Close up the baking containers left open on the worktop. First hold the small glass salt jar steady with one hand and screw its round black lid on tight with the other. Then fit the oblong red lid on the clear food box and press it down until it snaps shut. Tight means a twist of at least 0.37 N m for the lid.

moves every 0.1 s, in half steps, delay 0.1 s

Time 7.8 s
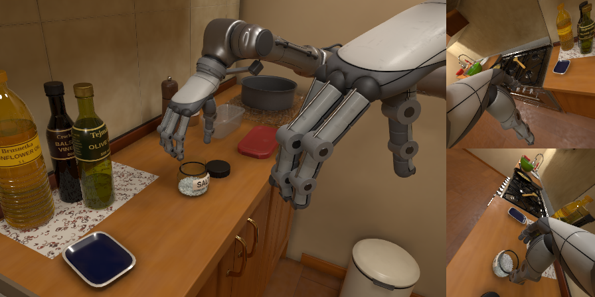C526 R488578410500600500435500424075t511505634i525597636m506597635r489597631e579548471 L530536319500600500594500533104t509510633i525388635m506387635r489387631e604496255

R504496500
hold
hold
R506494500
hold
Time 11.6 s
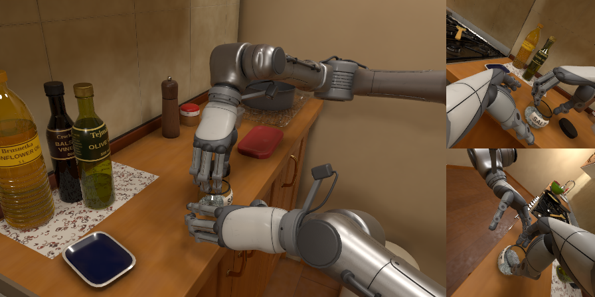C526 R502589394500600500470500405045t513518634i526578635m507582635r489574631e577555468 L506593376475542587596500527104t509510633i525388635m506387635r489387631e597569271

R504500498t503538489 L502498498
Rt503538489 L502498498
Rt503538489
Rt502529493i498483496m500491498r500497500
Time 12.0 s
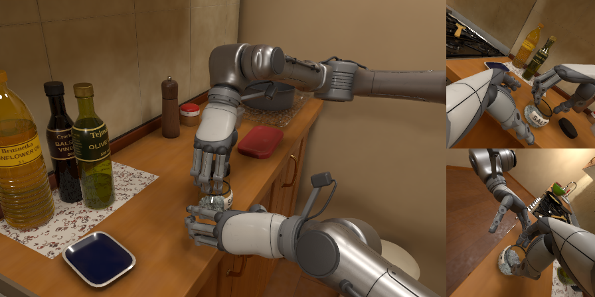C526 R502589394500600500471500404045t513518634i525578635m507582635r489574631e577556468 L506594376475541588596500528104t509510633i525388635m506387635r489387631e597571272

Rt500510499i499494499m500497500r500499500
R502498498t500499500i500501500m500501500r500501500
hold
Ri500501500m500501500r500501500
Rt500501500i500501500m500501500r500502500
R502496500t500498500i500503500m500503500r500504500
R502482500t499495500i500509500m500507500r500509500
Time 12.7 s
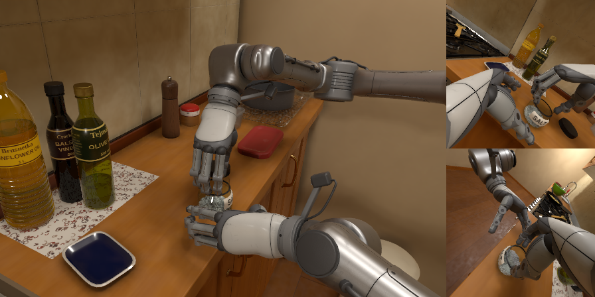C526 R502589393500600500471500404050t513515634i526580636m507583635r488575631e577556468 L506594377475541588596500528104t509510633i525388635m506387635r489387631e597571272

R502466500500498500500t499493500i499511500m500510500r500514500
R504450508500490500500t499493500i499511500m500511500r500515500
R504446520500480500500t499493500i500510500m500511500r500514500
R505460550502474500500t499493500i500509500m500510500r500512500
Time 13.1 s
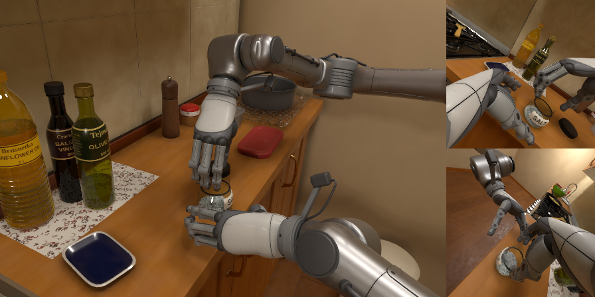C526 R502583394500600500474500403067t512509634i525591636m507593635r488589631e576553467 L506594376475541588596500528104t509510633i525388635m506387635r489387631e597571272

R505480578502472500500m500506500
R505492592500470500500m500501500
R505500592500470500500
R505512586500470498500m500498500e502492502
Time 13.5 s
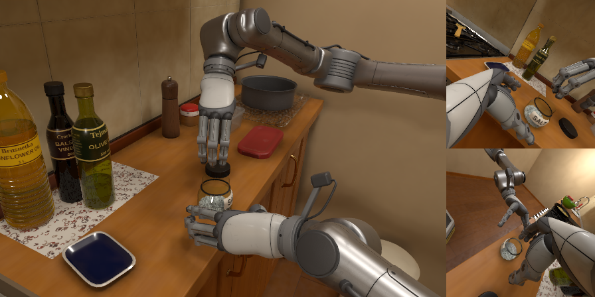C526 R503577409500600500495500400083t511502634i525599636m507602635r488601631e577549470 L506594377475541588596500528104t509510633i525388635m506387635r489387631e597571272

R505524576502470498500
R503534562502470500500
R503544548502472500500
R503546534502474498500
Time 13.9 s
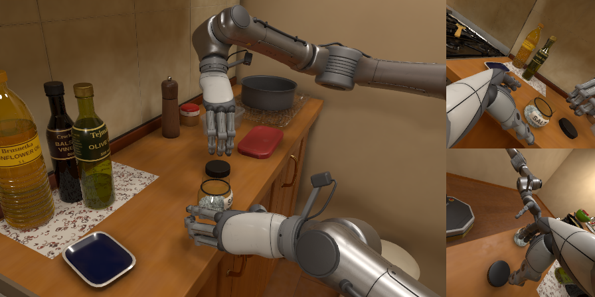C526 R503582426500600499517499402082t511501634i525600636m507600635r488601631e578548470 L506594376475541588596500528104t509510633i525388635m506387635r489387631e597571272

R504540524502476498500
R504522512502486500500
hold
hold
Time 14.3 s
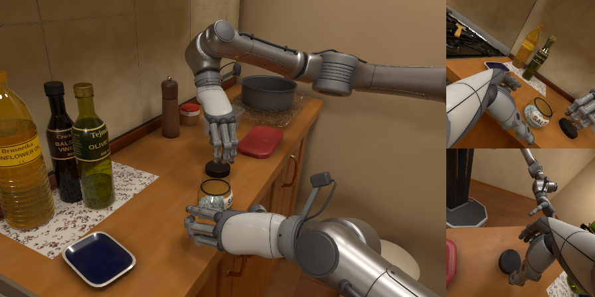C526 R503591432500600499533499406082t511501634i525600636m507600635r488601631e576551468 L505594377475541588596500528104t509510633i525388635m506387635r489387631e597571272

hold
hold
hold
R502498498
hold
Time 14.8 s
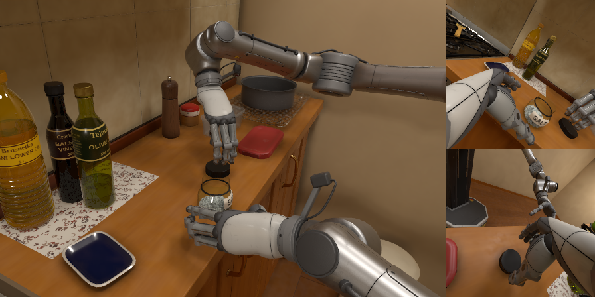C526 R503591432500600500533500406082t511501634i525600636m507600635r488601631e576551468 L506594377475541588596500528104t509510633i525388635m506387635r489387631e597571272

hold
R504518498m500498500r500498500 L494508528t500498500i500502500m500502500r500502500
R504538498t501504500i500496500m500495500r500495500 L485516556502498500500t501495501i500505501m500505500r500505500
R502544500m500495500 L483516566t501494500i500506500r500505500
R502538500m500495500r500495500 L485510560t501494500i500506500m500505500r500505500
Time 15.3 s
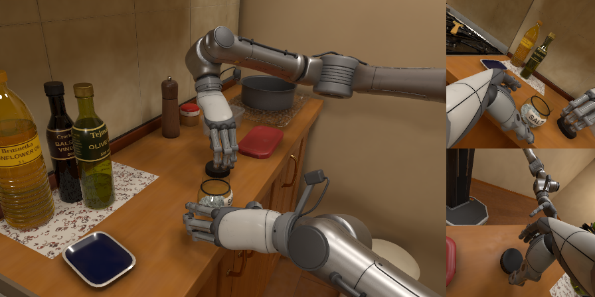C526 R503595431500600500533500406080t511502634i525599636m507598635r488599631e576553467 L504596382475540588596500528102t509508633i525390635m506389635r489389631e596571278

R504526498t501504500i500496500m500495500r500495500 L489502548500500500500t501496500i500504500m500505500r500505500
R504514498t501504500m500495500r500495500 L493500536t501495500i500505500m500505500r500505500e489474550
R504504498t501504500i500496500m500495500r500495500 L498496520t501494500i500505500m500505500r500505500
R504500498t501504500i500496500m500495500r500495500 Li500505500m500505500r500505500
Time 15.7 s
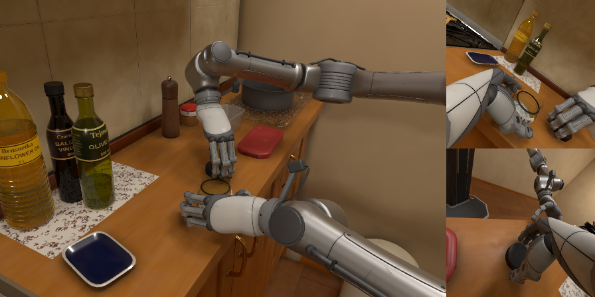C526 R503602432500600500533500406069t511507634i525594636m507592635r488592631e576556467 L500598393475540588596499528089t510501634i525397636m506396635r489396631e594568290

Rt501504500i500496500m500495500r500495500 Lt501495500i500505500m500505500r500505500
Rt501504500i500496500m500495500r500495500 Lt501495500i500505500m500505500r500505500
Rt501505500i500496500m500495500r500495500 Lt501494500i500505500m500505500r500505500
Rt500499500i500495500m500499500r500495500 Lt500499500i500505500m500505500r500505500
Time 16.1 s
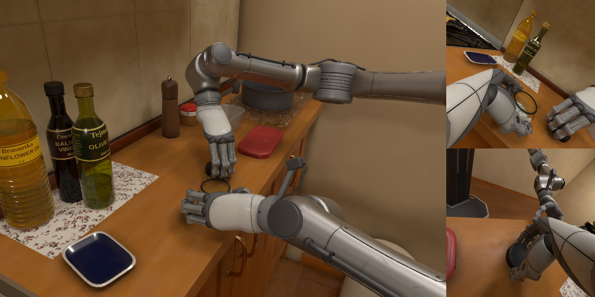C526 R503602431500600500533500406060t512512634i525589636m507586635r489586631e577557467 L500597394475540588596499528076t511495634i525404635m506402635r489402631e594568292

Ri500495500r500495500 Lt500501500i500505500m500505500r500505500
R502492498500498500500i500495500m500501500r500495500 Li500505500m500505500r500505500
R502464492500484500500t500501500i500494500r500495500 Li500505500m500505500r500505500
R504432486500470500500i500494500r500495500e466456471 Li500505500m500499500r500505500
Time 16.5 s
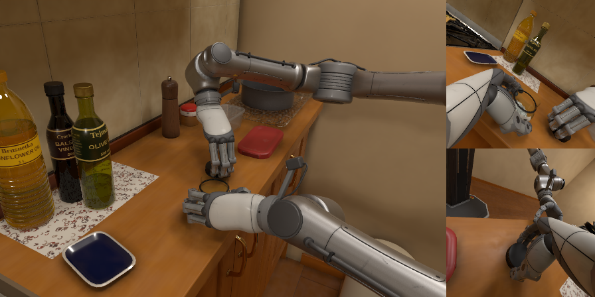C526 R503602432500600500533500406058t512510634i525583636m507586635r489580631e576556467 L500597394475540588596499528069t511494634i525410635m506407635r489408631e594568292

R504410474502460500500t501507500i500496500m500498500r500499500e459432463 Li500505500r500505500
R503402462502456500500t502523498i499490498m500494499r500501500e457422453 Li500505500m500498500r500505500
R501418436500454500500t503536493i498483496m500490498e451428439 Lt501490501i500503500m500503500r500501500
R499444416500454500500t503539491i498479494m500489497r500499500e449444427 Lt502474499i499510499m500508499r500502500
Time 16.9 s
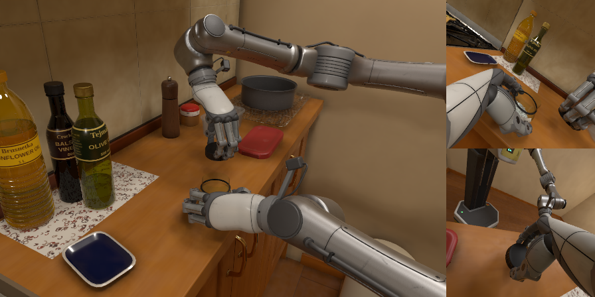C526 R503585426500600501558500419054t512512634i525581636m507585635r489578631e569544461 L500597394475540588596500528069t511496633i525414636m506407635r489413631e594568291

R499472408500454500500t503539490i498476493m500486496r500493498e453458419 Lt503460494i499517497m500512498r500504500e498492508
R499490410500454500500t503538490i498475493e457466417 Lt503459493i499521496m500512498
R501502422500454500500t503538491m499486497e463472419 Lt503460492i498522496
R501508434500456500500t503539490i497477494e467476421 Lt503460492m500513498
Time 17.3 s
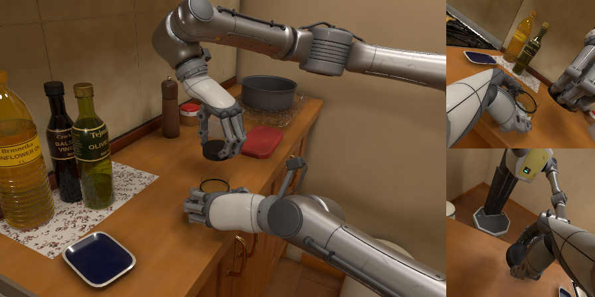C526 R502578408500600500583500444052t513514634i526580635m507584635r488577631e560533446 L500597394475540588596500528062t512491634i525414636m507409635r489411632e594568292

R503514446500460500500t503539490e475478430 Lt503460491i498523495m500514497
R505518460500464500500t503540490e479482438 L506498500t503460491
R504510478500478500500t503540490i498477494 Lt504459491
Rt503540490 Lt504459491i498524495m499515497
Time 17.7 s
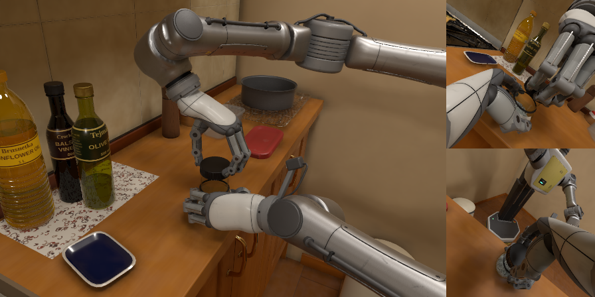C526 R501581396500600500596500472052t513514634i525580635m506584635r488577631e555527433 L500597394475540588596500528062t512490634i526415636m507410635r489411632e594568292

R504500500t503540490r501496500 Lt504459491
Rt503540490 Lt504458491
Rt503539490r501495499 Lt504458491
Rt503539490r500494499 Lt504458491m500516497
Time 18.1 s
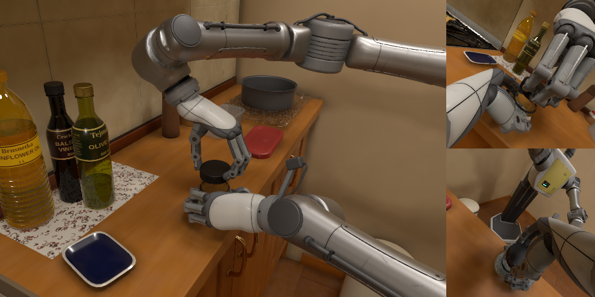C526 R501582396500600500597500475052t513514634i525580635m506584635r489577631e555527432 L500597394475540588596500528062t512490634i526415636m506410635r489411632e594568292

Rt503539490 L506496496t504458491
R506498498t503540490 L508496496t504458491i497524495
Rt502540490 Lt504458491
Rt502540490 Lt504458491
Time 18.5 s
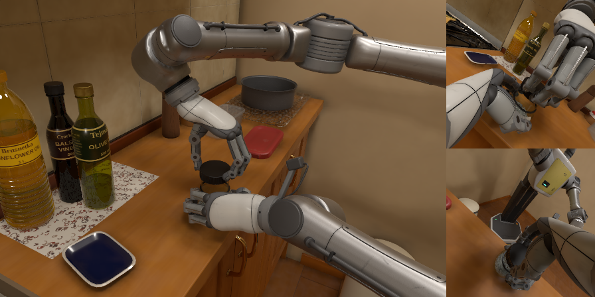C526 R501582395500600500597500475052t513514634i525580635m506584635r488576631e555527432 L500597394474540588596499528062t512490634i526415636m507410635r489411632e594568291

Rt502540490 Lt504458491
Rt502540490 Lt504458491
Rt502540490 Lt504458491
Rt502540490 L506496498t504458491
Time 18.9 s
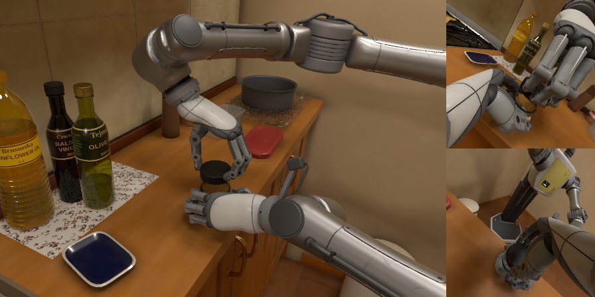C526 R502582395500600500597500474052t513514634i525580635m506584635r488576631e555527432 L500597394475540588596499528062t512490634i525415636m507410635r489411632e594568291

Rt502540490 Lt504458491
R506500498t502540490 Lt504458491
R506506496t502540490e496502488 Lt504458491
R506514496t502540490e496496486 Lt504458491
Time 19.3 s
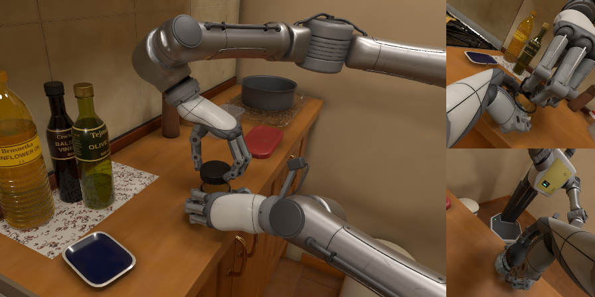C526 R502582395500600500597500474052t513514634i525580635m506584635r488576631e555527432 L501597394475540588596499528062t512490634i525415636m507410635r489411632e594568291

R504516496t502540490 Lt504458491
R504514498t501540490m500488497 Lt504458491
R504514500t501540490 Lt504458491
R504508500t501540490 Lt504458491
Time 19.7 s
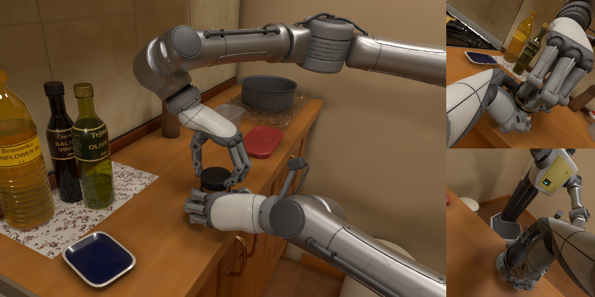C526 R502586395500600500597500474052t513514634i525580635m506584635r488576631e554527432 L501597394475540588596499528062t512490634i525415636m507410635r489411632e594568291

Rt501540490 Lt504458491
Rt501540490 Lt504458491
Rt501540490 Lt504458491
Rt501540489 Lt504458491
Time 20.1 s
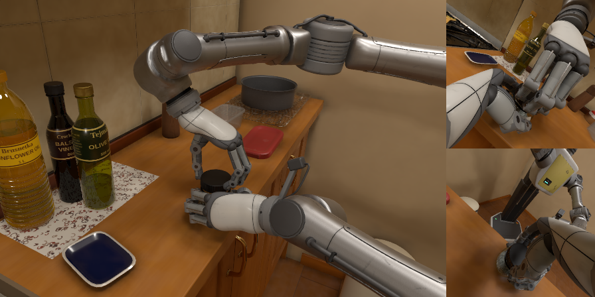C526 R502587395500600500597500475052t513514634i525580635m506584635r488576631e554527432 L501597394474540588596500528062t512490634i525415636m507410635r489411632e594568291

Rt501540489 Lt504458491
Rt501539490 Lt504458491
R504500498500516502500t501539490 Lt504458491
R506502498500546502500t501539490 Lt504458491
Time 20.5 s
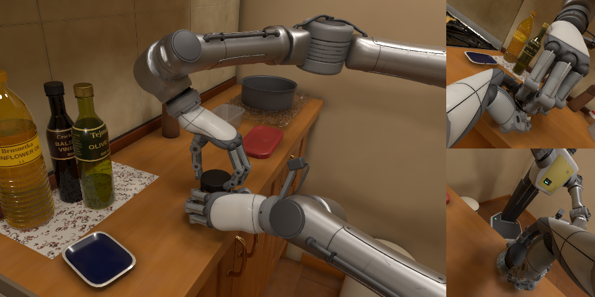C526 R502587395500600500597500475052t513514634i525580635m506584635r488576631e554527432 L501597394474540588596500528062t512490634i525415636m507410635r489411632e594568291

R506502498500574500500t501539490r501494499e521492550 Lt504458491
R506502498500594500500t500539490 Lt504458491r500506499
R504500494500604502500t500540490m500488497 L506496500t504458491
R504500494500608502500t500539490e551480589 Lt504458491
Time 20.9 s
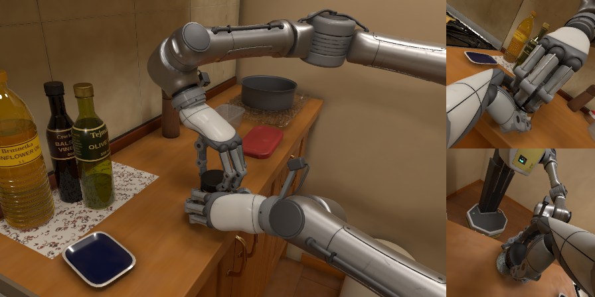C526 R502587394500600501573500432052t513514634i525580635m506583635r489576631e559525444 L501597394475540588596500528062t512490634i525415636m507410635r489411632e594568291

R504502496498608500500t500539490 Lt504458491i498525495
R502502496498608502500t500540489e557464571 Lt504458491
R500502496500602502500t500540489 L504496498t504458491
R500502496500590502500t500540489 Lt504459491
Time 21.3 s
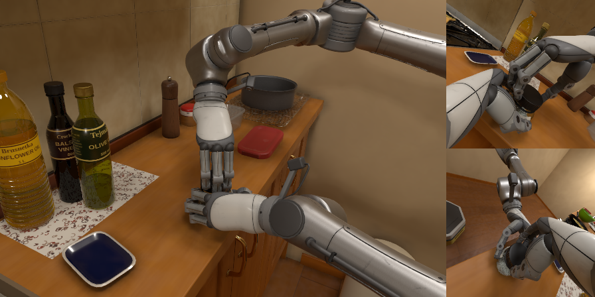C526 R502587393500600501502501400052t513514634i525580635m507583635r489576631e572518462 L501597394475540588596500528062t512490634i525415636m507410635r488411631e594568291

R500502498498584502500t500539490e530466522 Lt504459491
R500502498498580502500t500540490 Lt504459491
R502502498500574502500t500540490 Lt504459491
R502502496500574500500t500540489e504496502 Lt504459491
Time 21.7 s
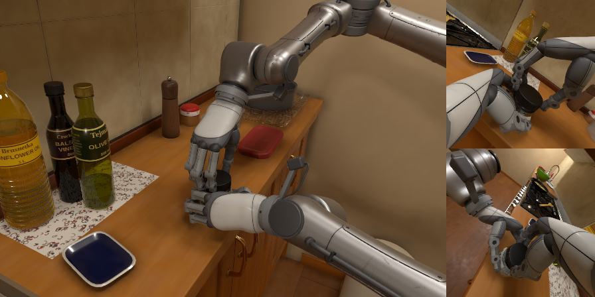C526 R502587393500600501442501418052t513514634i525580635m507583635r489576631e580511468 L501597394475540588596499528062t512490634i525415636m507410635r488411631e594568291

R500502496500582500500t500540489 Lt504458491
R500502496500588502500t500540490 Lt504458491
R498502498500596502500t500540490e468512472 L504496498t504458491
R498500500500602502500t500540490 Lt504458491
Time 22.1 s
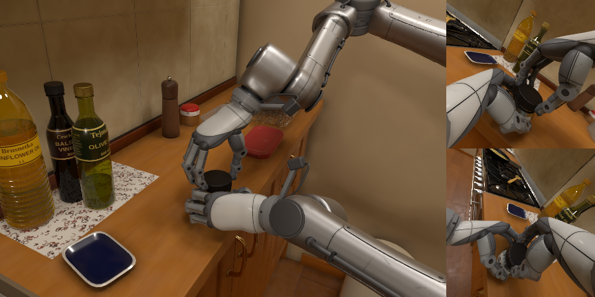C526 R501587392501600501406501465052t513514634i525580635m507583635r489576631e580511468 L501597394475540588596499528062t512491634i525415636m507410635r488412631e594568291

R498500500500606502500t500540489 Lt504458491
R498500500500608502500t500540489e441502423 Lt504458491
R500500500502608500500t500540489 Lt504458491
R500500502502608500500t500540490 Lt504458491
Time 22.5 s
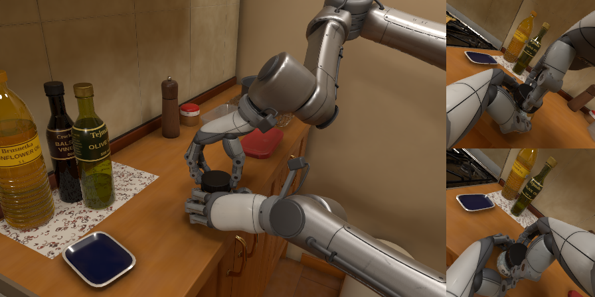C526 R500587393500600499409500541052t513513634i525580635m507583635r489576631e570512457 L501597394475541588596499528062t512490634i525415636m507410635r489412631e594568291

R502500502502608500500t500540490e449510409 L504496500t504458491
R502500502502608500500t500540490 Lt504458491
R504500502502606500500t500540490e463510415 Lt504458491
R506502502502606498500t500540490e471486408 Lt504458491
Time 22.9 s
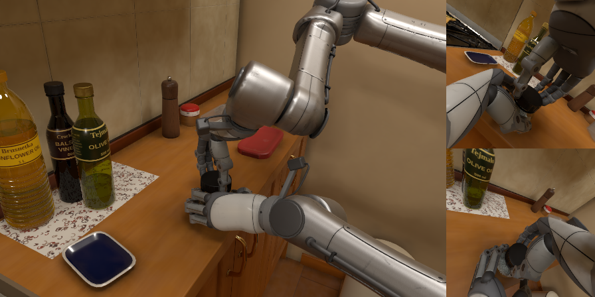C526 R499587394500600499466500594052t513513634i525580635m507583635r489576631e560513440 L501597394475540588596500528062t512490634i525415636m507410635r489411631e594568291

R506502500502596498500t500540490e481468406 Lt504458491
R506500500502580500500t500540490e487470416 Lt504458491
R506500500500554502500t500540490e493478440 Lt504458491
R504500500500526502500t500540490 Lt504459491
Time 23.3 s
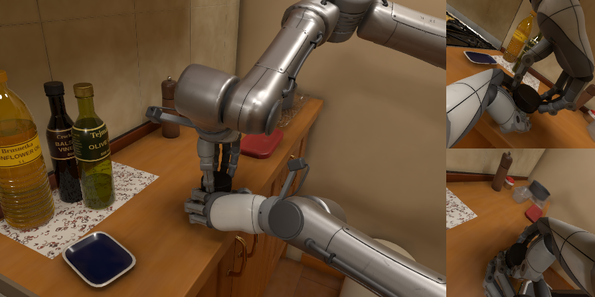C526 R500588395501600500533499595051t512513634i526579635m507583635r489577631e556507423 L501597394476540588596500527061t512490634i526415636m507410636r489411631e594568291

Rt500540490 Lt504459491
Rt500540490 Lt504459491
Rt500538491i497480495m499489498 Lt503462493i497523495r500506499
R500498496500502500500t499519497i498490498m500495499r500497499 Lt501481498i499511498m500508499r500503500
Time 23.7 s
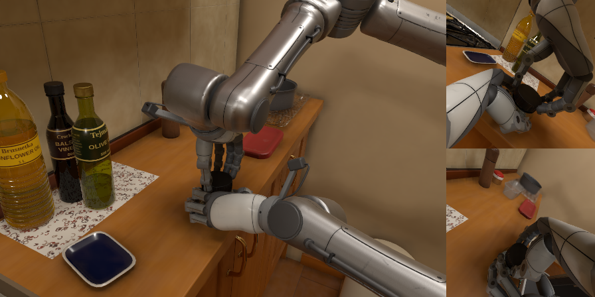C526 R500588395500600501541499591051t513513634i526579635m507583635r489577631e556505420 L501597394476540588597499526061t512489634i526415636m507410636r489411631e593567291

R502498498500496500500t500499500i500499500m500499500r500500501e498500490 Lt500501500i501500500m500500501r500500501
R502498498500496502500i500501500m500501500r500501500e500496490 Li500499500m500499500r500499500
hold
Rt500501500i500501500m500501500r500501500 Lt500499500i500499500m500499499r500499499
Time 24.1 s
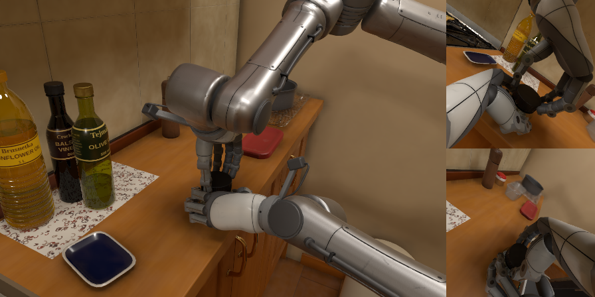C526 R500588395500600501538499592056t512511634i526581635m507585635r489578632e556504420 L501597394475540588596499527065t512492634i526414636m507408636r488409632e594567291

Rt500499500i500501500m500502500r500502500 Lt500501500i500499500m500499500r500499500
R502486500500500500500t500497500i500506500m500505500r500507500e500496492 Lt499504500i500494500m500495500r500495500
R504468500t499496500i499510500m500508500r500513500e504484490 Lt499506500i499490500m500492500r500492500
R508448506500490500500t499495500i499512500m499510500r500515500e512472504 L508496488t499507500i499488500m500490500r500490500
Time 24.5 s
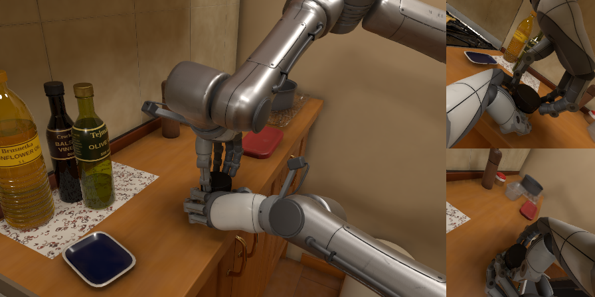C526 R500586395500600500538500592061t512509634i526585636m507588635r489582632e556503419 L501597394475540588596499528070t511494634i526410636m507405636r488406632e594568291

R512432518500476500500t499494500i499512500m499511500r500514500e520462526 L514492470t499507500i499489500m500490500r500489500
R521438544500464500500t499493500i500511500m499511500r500512500 L519486448t499508500i500489500m500490500r500489500
R535464575502460500500t499492500i500511500m500511500r500511500 L525482432t499507500i500491499m500492499r500491500
R541488595502456498500t498491500i500510500m500511500r500511499 L527472426r500496500
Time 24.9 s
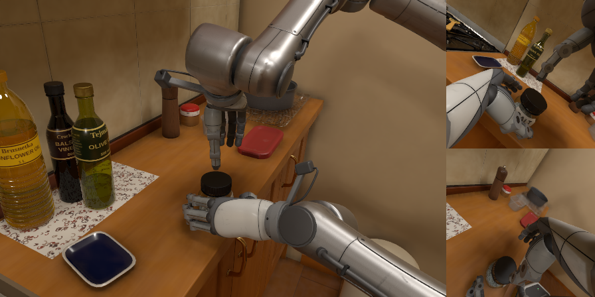C526 R503574402500600500519500598083t511501634i525600636m506602636r489600632e562494427 L503595386474540588596500528094t510503634i525395636m507392636r488392632e595569284

R542498601502454498500t498490499i500510499m500509500r500511499 L527462422m500499500
R542498599502454498500r500508500 L525456428m500502500r500501500
R544498599502452498500i500504499r500505500 L523450436
R544498599502452498500 L519452448
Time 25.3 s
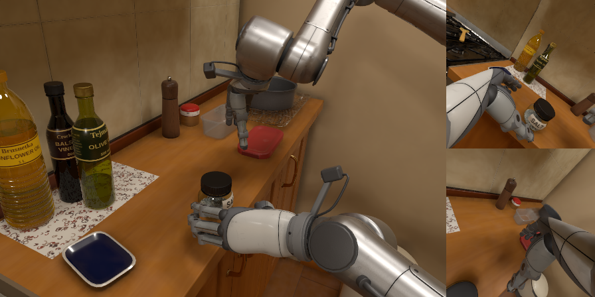C526 R512574424501600502484498599103t509491633i525611635m506612636r489613631e575493452 L508587370474540588596500529100t509507634i525391635m507390635r488390632e598568266

R544498599502452498500m500501500 L517456458
R543502597502452498500 L510468472
R543510597500452498500 L506484488
R541522593500452498500
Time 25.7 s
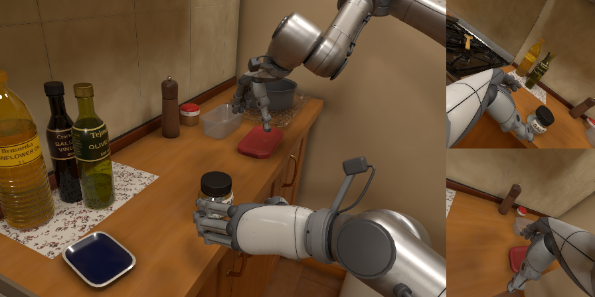C526 R521574445502600503449498586103t509490633i525612635m506613636r489613631e596500477 L510580363474540588596500528099t509507634i525391635m507391635r488390632e599562256

R539534587502454498500
R533542575502454498500
R527546560500456498500
R523546548500460498500
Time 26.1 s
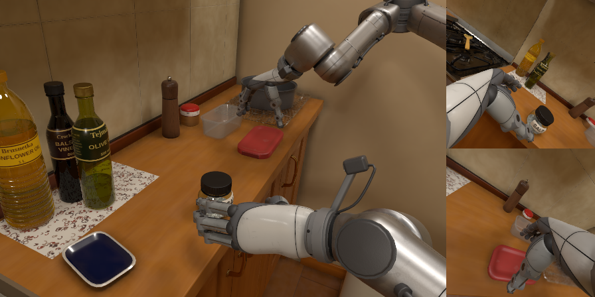C526 R528582463502600505422499563103t509490633i525612635m506613636r489614631e619511492 L510580363475540588596499528099t509507634i525391635m507391635r488390632e599562256

R519542540500462498500e546504511
R512528526500474498500e526494504
R506510510500488500500
hold
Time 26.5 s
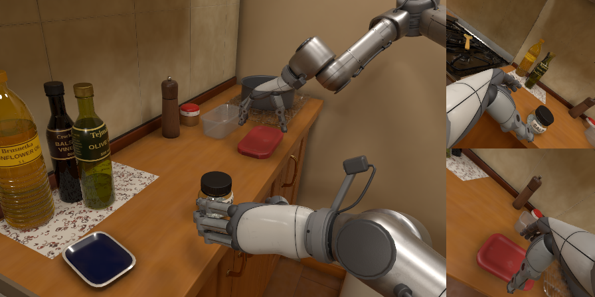C526 R532590470503600506410500543103t509490633i525612635m506613636r489614631e631513495 L510580363475540588596499528099t509507634i525391635m507391635r488390632e599562256

hold
hold
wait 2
R500498500 L502498500
hold
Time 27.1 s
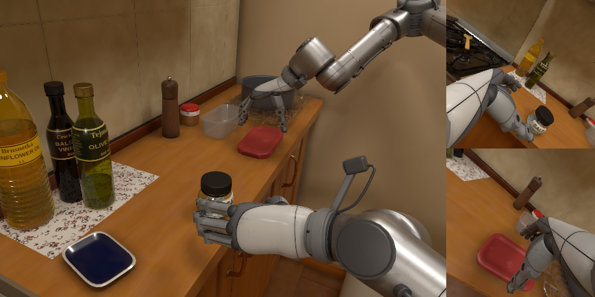C526 R532590470503600506410500543103t509490633i525612635m506613636r489614631e631513495 L510580363475540588596499528099t509507634i525391635m507391635r488390632e599562256

R502498498
hold
hold
R502516500
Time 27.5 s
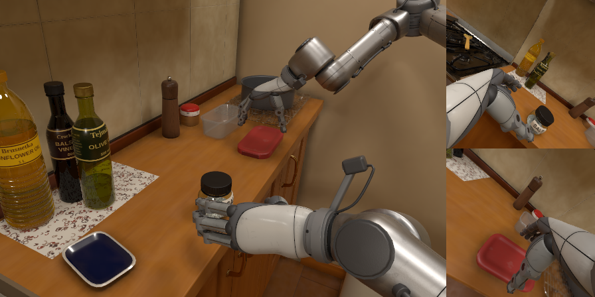C526 R531590470503600506410500543103t509490633i525612635m506613636r489614631e631513495 L510580363475540588596499528099t509507634i525391635m507391635r488390632e599562256

R502534500500502500500e476488494
R502538498e472488492
R502534498e476490494
R504526498e478496494
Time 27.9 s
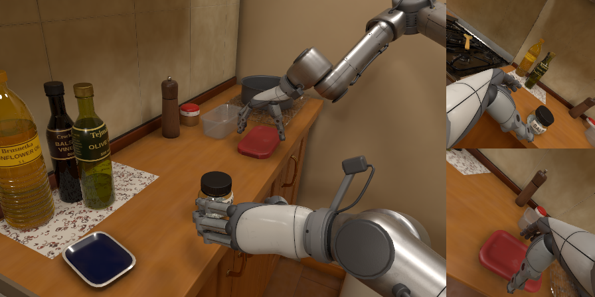C526 R531597470503600506410500544103t509490633i525612635m506613636r489614631e628511494 L510580363475540588596499528099t509507634i525391635m507391635r488390632e599562256

R504520498e482496496
Re486498496 L504498498
hold
hold
